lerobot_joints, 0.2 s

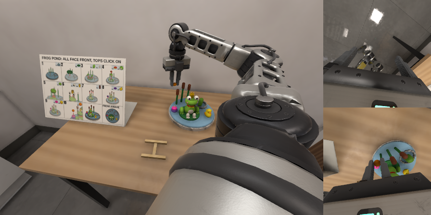R joints 78 91 -64 95 -89 103 -137, 348 -517 146, 1 0 -100, -61 -79 0, 19. L joints 100 71 -89 116 -83 98 -91, 380 310 132, 0 0 -100, 70 -71 0, 110. Torso joints 327. Base. Head -53 39. Camera 91 -68 410, 46 -62 -63, -80 -60 0
{"right_j1.pos": 77.8, "right_j2.pos": 90.6, "right_j3.pos": -63.9, "right_j4.pos": 95.3, "right_j5.pos": -88.8, "right_j6.pos": 103.4, "right_j7.pos": -137.3, "right_grip.pos": 17, "left_j1.pos": 100.0, "left_j2.pos": 71.1, "left_j3.pos": -89.4, "left_j4.pos": 115.5, "left_j5.pos": -82.9, "left_j6.pos": 97.5, "left_j7.pos": -90.6, "left_grip.pos": 100, "t1.pos": 326.6, "forward.pos": 0.0, "left.pos": 0.0, "turn_left.pos": 0.0, "pan.pos": -53.1, "tilt.pos": 39.4}

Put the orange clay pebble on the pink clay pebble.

{"right_j1.pos": 78.5, "right_j2.pos": 94.6, "right_j3.pos": -65.0, "right_j4.pos": 105.1, "right_j5.pos": -85.4, "right_j6.pos": 102.6, "right_j7.pos": -141.1, "right_grip.pos": 9, "left_j1.pos": 100.1, "left_j2.pos": 71.1, "left_j3.pos": -89.3, "left_j4.pos": 115.5, "left_j5.pos": -82.8, "left_j6.pos": 97.7, "left_j7.pos": -90.5, "left_grip.pos": 100, "t1.pos": 325.5, "forward.pos": 0.0, "left.pos": 0.0, "turn_left.pos": 0.0, "pan.pos": -53.0, "tilt.pos": 39.4}
